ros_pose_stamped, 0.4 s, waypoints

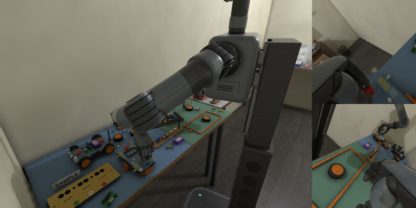R 267 -370 121, 0 1 -100, 12 99 1, 31, tips 17 14 109, 27 79 110, 6 44 75, -13 40 67. L 337 309 80, 1 -1 -100, 90 -43 1, 16, tips 16 -29 124, 25 -63 125, 6 -59 123, -13 -41 67. Base. Camera -38 802 632, 46 -78 -42, -87 -50 -4
right_pose: {position: {x: 0.2666, y: -0.3695, z: 0.1213}, orientation: {x: -0.059, y: -0.998, z: -0.003, w: 0.002}}
right_gripper: {position: 0.0314}
right_thumb: {thumb_x: 0.0171, thumb_y: 0.0137, thumb_z: 0.1092}
right_index: {index_x: 0.0269, index_y: 0.0791, index_z: 0.1101}
right_middle: {middle_x: 0.0056, middle_y: 0.0440, middle_z: 0.0748}
right_ring: {ring_x: -0.0131, ring_y: 0.0402, ring_z: 0.0667}
left_pose: {position: {x: 0.3367, y: 0.3088, z: 0.0802}, orientation: {x: 0.846, y: 0.533, z: 0.003, w: 0.006}}
left_gripper: {position: 0.0158}
left_thumb: {thumb_x: 0.0163, thumb_y: -0.0292, thumb_z: 0.1244}
left_index: {index_x: 0.0250, index_y: -0.0635, index_z: 0.1247}
left_middle: {middle_x: 0.0056, middle_y: -0.0594, middle_z: 0.1226}
left_ring: {ring_x: -0.0131, ring_y: -0.0405, ring_z: 0.0669}
base: {forward: 0.0000, left: 0.0000, turn_left: 0.000}

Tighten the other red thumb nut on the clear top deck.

right_pose: {position: {x: 0.2672, y: -0.3688, z: 0.1216}, orientation: {x: -0.059, y: -0.998, z: -0.003, w: 0.002}}
right_thumb: {thumb_x: 0.0170, thumb_y: 0.0132, thumb_z: 0.1092}
right_index: {index_x: 0.0270, index_y: 0.0793, index_z: 0.1109}
right_middle: {middle_x: 0.0056, middle_y: 0.0440, middle_z: 0.0749}
right_ring: {ring_x: -0.0132, ring_y: 0.0402, ring_z: 0.0667}
left_pose: {position: {x: 0.3361, y: 0.3086, z: 0.0748}, orientation: {x: 0.970, y: 0.241, z: 0.004, w: 0.005}}
left_gripper: {position: 0.0191}
left_thumb: {thumb_x: 0.0162, thumb_y: -0.0304, thumb_z: 0.1244}
left_index: {index_x: 0.0250, index_y: -0.0610, index_z: 0.1238}
left_middle: {middle_x: 0.0056, middle_y: -0.0730, middle_z: 0.1297}
left_ring: {ring_x: -0.0132, ring_y: -0.0407, ring_z: 0.0673}
